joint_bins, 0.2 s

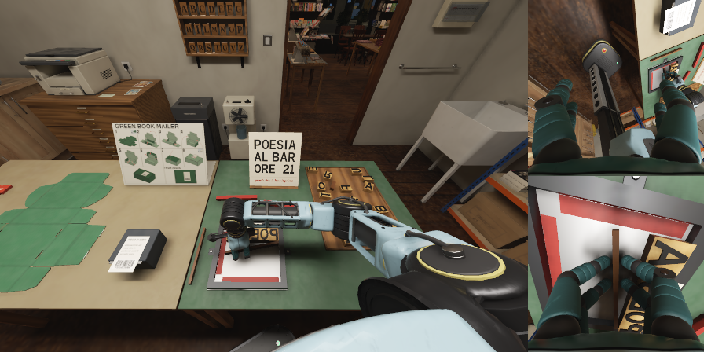R joints 44 28 -71 99 50 -91 78, 405 -73 27, 0 0 -100, 97 -23 0, 13, tips 19 -15 130, 19 15 131, -19 14 131, -19 -14 131. L joints 95 119 -71 117 -57 109 -36, 245 434 349, 0 -39 -92, 72 -64 27, 112, tips 19 66 131, 19 -66 131, -19 -66 131, -19 66 131. Torso joints 801. Base. Camera 126 -33 654, 65 -30 -70, -42 -91 0

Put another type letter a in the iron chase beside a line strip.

130 129 130 132 130 124 129 29 128 128 128 128 128 128 128 128 128 128 128 128 128 128 128 128 128 128 128 255 128 128 128 128 128 128 128 128 128 128 128 128 128 128 128 128
